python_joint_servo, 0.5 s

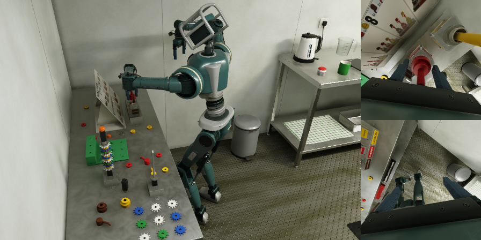R joints 128 59 -102 121 -63 98 -118, 345 -233 353, 0 0 -100, 0 -100 0, 110. L joints 88 24 -98 79 -90 80 -139, 528 104 134, 1 0 -100, -24 -97 0, 60. Torso joints 429. Base. Camera -648 1525 1157, 41 -72 -56, -87 -49 0
right.servo_j([2.243, 1.034, -1.786, 2.116, -1.092, 1.710, -2.063])
right.gripper.move(0.110)
left.servo_j([1.536, 0.416, -1.719, 1.376, -1.574, 1.398, -2.426])
left.gripper.move(0.060)
torso.move(0.429)
base.move(0.000, 0.000, 0.000)

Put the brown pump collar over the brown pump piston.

left.servo_j([1.626, 0.427, -1.673, 1.400, -1.515, 1.499, -2.422])
